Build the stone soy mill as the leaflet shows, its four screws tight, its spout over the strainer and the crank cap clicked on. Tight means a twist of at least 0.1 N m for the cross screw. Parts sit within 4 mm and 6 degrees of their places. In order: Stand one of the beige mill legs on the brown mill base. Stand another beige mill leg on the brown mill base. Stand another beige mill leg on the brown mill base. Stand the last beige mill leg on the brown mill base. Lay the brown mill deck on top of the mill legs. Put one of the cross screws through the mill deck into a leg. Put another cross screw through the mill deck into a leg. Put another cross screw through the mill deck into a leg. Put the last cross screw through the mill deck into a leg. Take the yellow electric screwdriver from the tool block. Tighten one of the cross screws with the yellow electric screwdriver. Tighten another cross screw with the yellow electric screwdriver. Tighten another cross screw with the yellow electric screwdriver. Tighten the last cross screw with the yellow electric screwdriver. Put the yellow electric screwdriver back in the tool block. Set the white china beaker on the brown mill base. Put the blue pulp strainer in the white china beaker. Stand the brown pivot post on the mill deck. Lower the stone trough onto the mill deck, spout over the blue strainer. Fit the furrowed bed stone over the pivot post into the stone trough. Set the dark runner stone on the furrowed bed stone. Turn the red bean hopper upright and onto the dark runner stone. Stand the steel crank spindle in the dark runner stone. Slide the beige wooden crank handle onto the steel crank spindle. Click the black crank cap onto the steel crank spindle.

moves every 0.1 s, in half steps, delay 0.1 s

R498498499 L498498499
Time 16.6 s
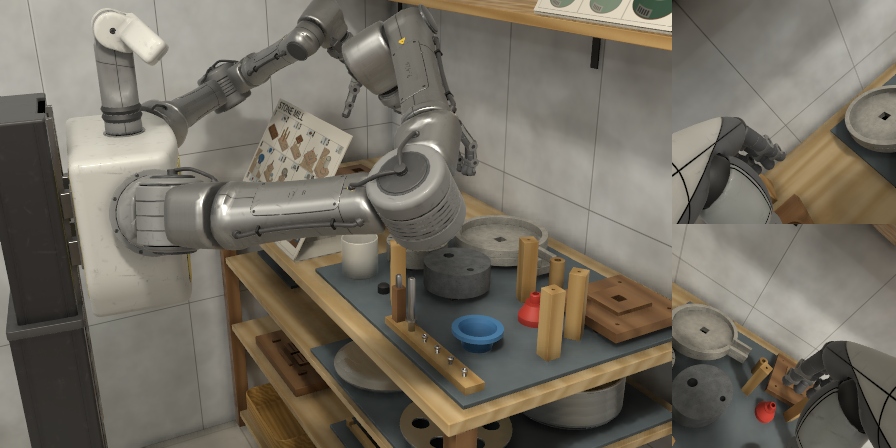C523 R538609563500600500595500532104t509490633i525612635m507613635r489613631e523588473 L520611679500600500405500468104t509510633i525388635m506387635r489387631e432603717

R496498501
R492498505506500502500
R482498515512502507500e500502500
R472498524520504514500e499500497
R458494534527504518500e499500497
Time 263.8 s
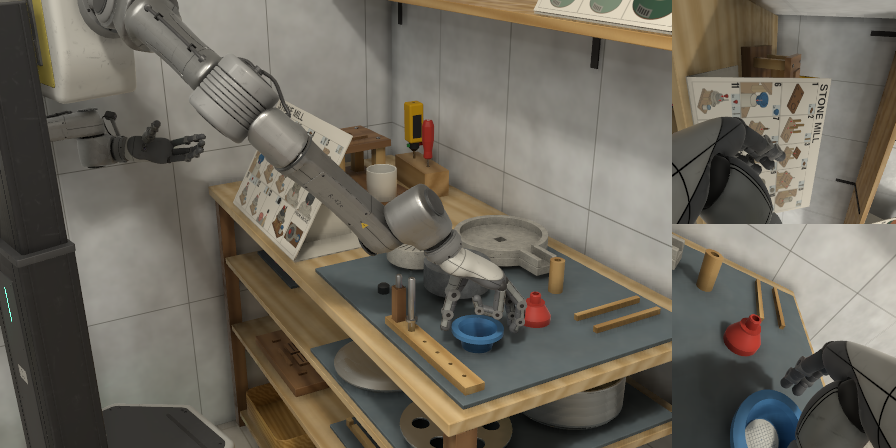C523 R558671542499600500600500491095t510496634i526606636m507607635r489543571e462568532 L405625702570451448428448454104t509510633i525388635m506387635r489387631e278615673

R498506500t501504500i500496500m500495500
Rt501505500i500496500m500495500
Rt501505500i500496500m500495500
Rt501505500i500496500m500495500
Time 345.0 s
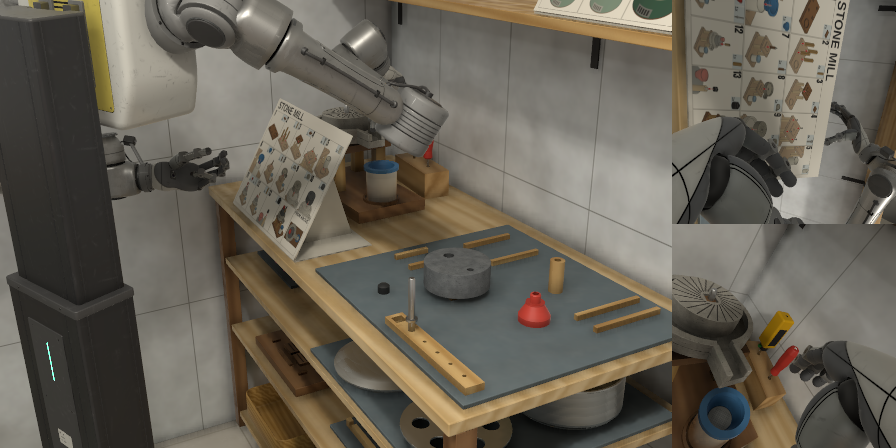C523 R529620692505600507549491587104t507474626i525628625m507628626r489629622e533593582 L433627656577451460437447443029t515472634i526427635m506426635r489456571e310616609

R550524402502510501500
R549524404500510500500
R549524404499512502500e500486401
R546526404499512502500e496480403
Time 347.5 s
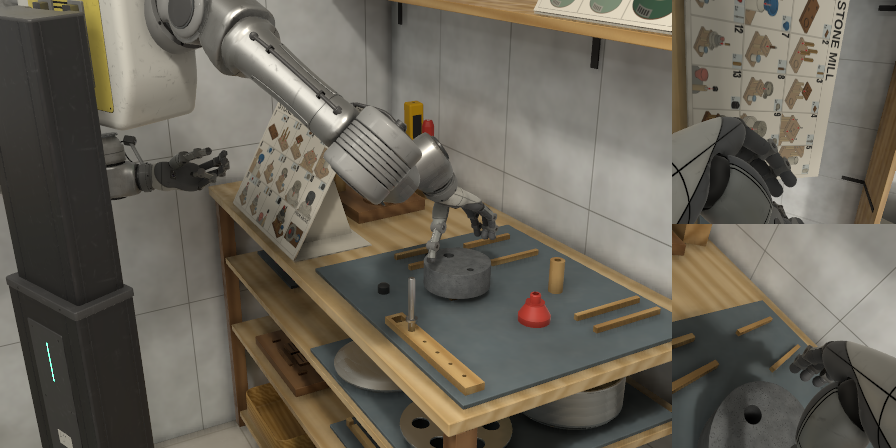C523 R555659596500600500577500564104t507474626i525628625m507628626r489629622e511582500 L433627656577451460437447443029t515472634i526427635m506426635r489456571e310616609

R498516503
R498528503
R497534501
R497536501
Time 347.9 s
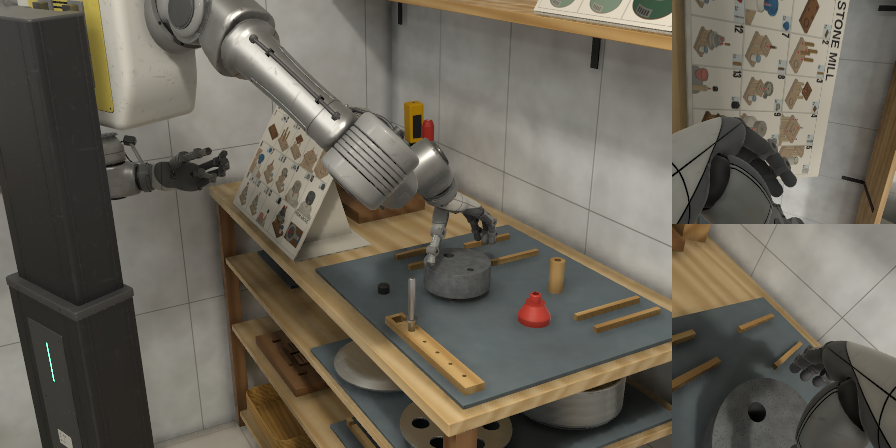C523 R555663597500600500577500564104t507474626i525628625m507628626r489629622e510585501 L433627656577451460437447443029t515472634i526427635m506426635r489456571e310616609

R497532501
R497524501t500503501i500495503m500497502r500496502
R498514499t501506502i500493505m500494504r500494504
Rr500494504
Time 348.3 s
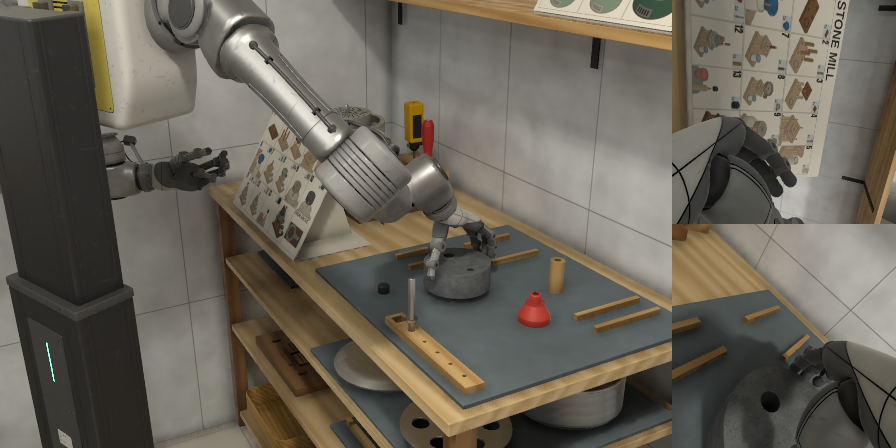C523 R555670597500600500577500564104t507475626i525626627m507627627r489627623e508590502 L433627656577451460437447443029t515472634i526427635m506426635r489456571e310616609

Rt500501500i500499501m500495504r500495503
Rt500498499m500495503r500495503
Rt500510503i499488504m500496500r500493504
Rt500528507i499479507m500492500r500495503
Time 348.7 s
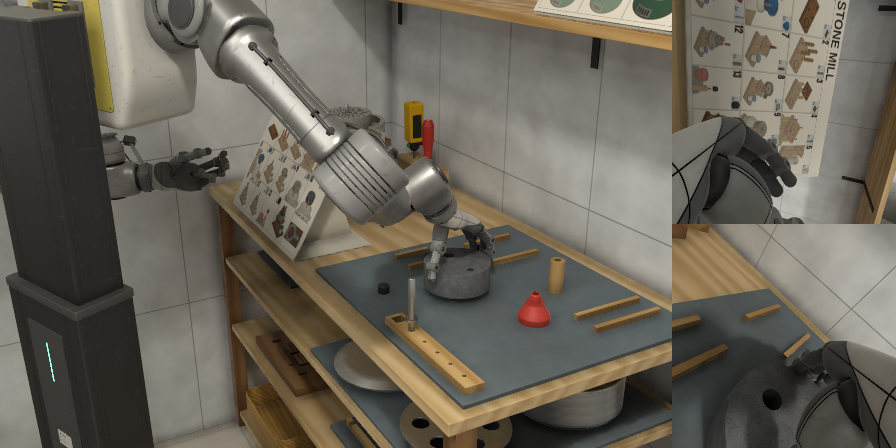C523 R555670597500600500577500564104t507477626i525626628m507623631r489621627e507590502 L433627656577451460437447443029t515472634i526427635m506426635r489456571e310616609

Rt500546507i499470508m500487501
Rt500547506i499471507m500486502r500492502
R497498501t500547505i498470507m500485502r500491502
R497488501t500546505m500484502
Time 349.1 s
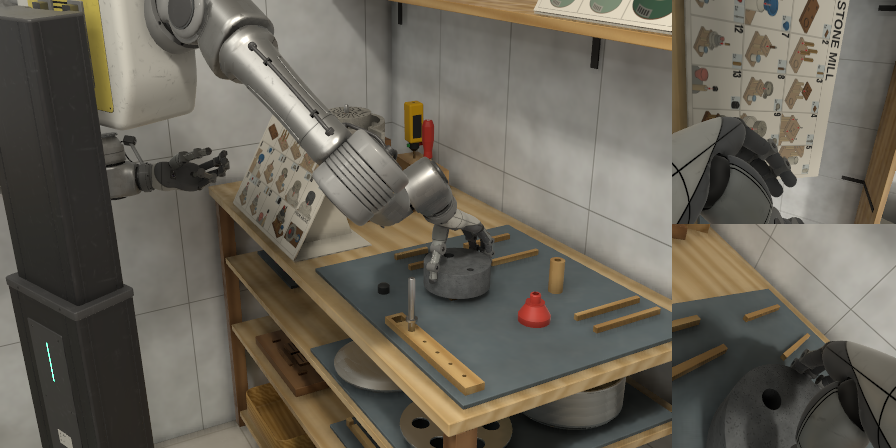C523 R555670597500600501577499564104t508482628i526621629m507622630r489619629e507590502 L433627656577451460437447443029t515472634i526427635m506426635r489456571e310616609

R497474505t500545504
R498450515t500545504
R495426532t500545504r501492502e537464508
R492406553t500546504m500485502r501493502
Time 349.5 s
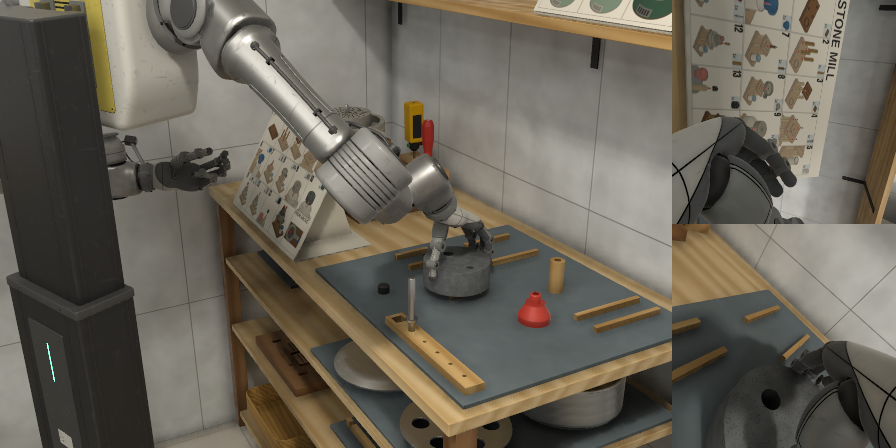C523 R555668598499600500577500564104t508482628i526621630m507622630r488618629e508589502 L433627656577451460437447443029t515472634i526427635m506426635r489456571e310616609

R489412570t500546504i498469507
R490424582t500546504
R486440587500502500500t500545504r500491502
R484446590t500545503i497469507
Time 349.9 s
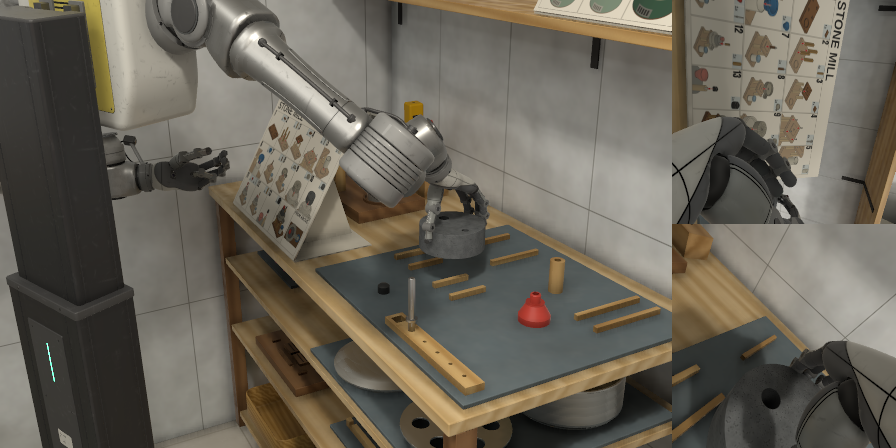C523 R553652613499600500577500564104t508483629i527622629m507623630r489619629e519588512 L433627656577451460437447443029t515472634i526427635m506426635r489456571e310616609

R483450589t500545503
R478450589t500545503r501491502
R478452589t500545503i497468508
R477452591501500498500t500545503r501491502
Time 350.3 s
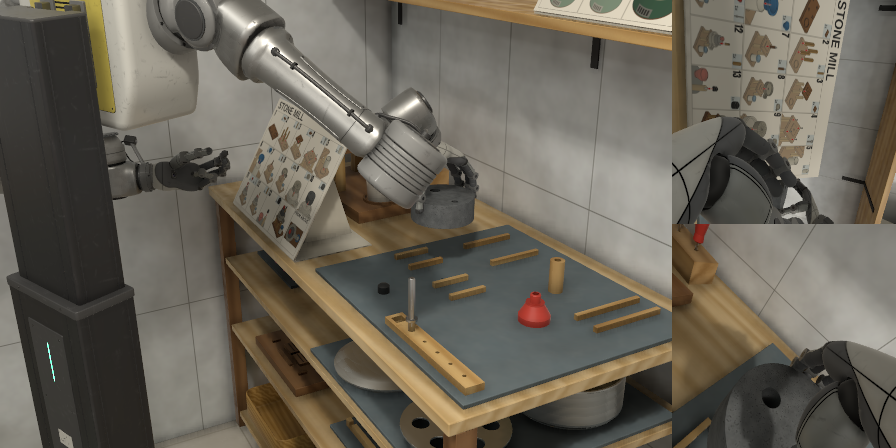C523 R551645629499600500578501563104t508484629i527623629m507624630r488620628e523593525 L433627656577451460437447443029t515472634i526427635m506426635r489456571e310616609

R477454588t500545503
R477454588t500545503r501491502
R474456589t500545503e515512597
R474454589t500545503e514506599
